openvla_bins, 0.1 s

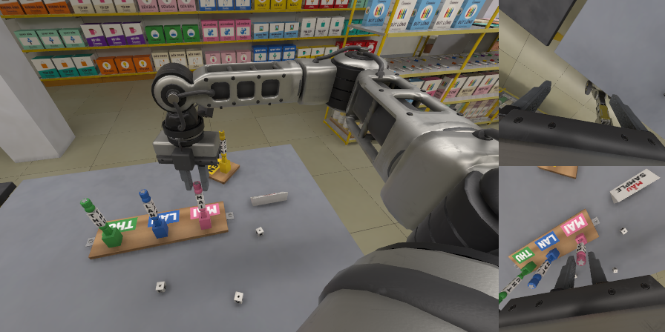R -113 39 461, 0 77 64, 100 4 -5, 25. L -506 256 151, 0 76 65, 77 -41 48, 110. Base. Camera 495, 0 -76 -65

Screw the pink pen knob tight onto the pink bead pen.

128 128 128 128 97 103 57 128 128 128 128 128 128 255 128 128 128
